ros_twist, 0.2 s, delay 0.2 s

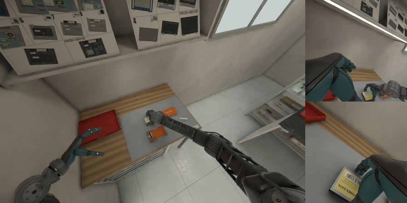R 611 -185 27, 1 0 -100, 100 0 1, 86, tips 15 -4 125, 24 97 126, 6 97 125, -10 40 66. L 458 136 340, 0 -84 -54, -99 8 -13, 96, tips 15 12 123, 21 -106 124, 4 -106 125, -13 -107 122. Base. Camera 227 -31 834, 55 -25 -80, -42 -91 0

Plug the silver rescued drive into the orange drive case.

right_twist: {linear: {x: 0.000, y: 0.000, z: 0.000}, angular: {x: 0.00, y: 0.00, z: 0.00}}
right_gripper: {position: 0.078}
right_thumb: {thumb_x: -0.001, thumb_y: 0.022, thumb_z: 0.000}
right_index: {index_x: 0.000, index_y: -0.020, index_z: 0.000}
right_middle: {middle_x: 0.000, middle_y: -0.025, middle_z: 0.000}
right_ring: {ring_x: 0.000, ring_y: 0.000, ring_z: 0.000}
left_twist: {linear: {x: 0.000, y: 0.000, z: 0.000}, angular: {x: 0.00, y: 0.00, z: 0.00}}
left_gripper: {position: 0.096}
left_thumb: {thumb_x: 0.000, thumb_y: 0.000, thumb_z: 0.000}
left_index: {index_x: 0.000, index_y: 0.000, index_z: 0.000}
left_middle: {middle_x: 0.000, middle_y: 0.000, middle_z: 0.000}
left_ring: {ring_x: 0.000, ring_y: 0.000, ring_z: 0.000}
cmd_vel: {linear: {x: 0.000, y: 0.000}, angular: {z: 0.00}}
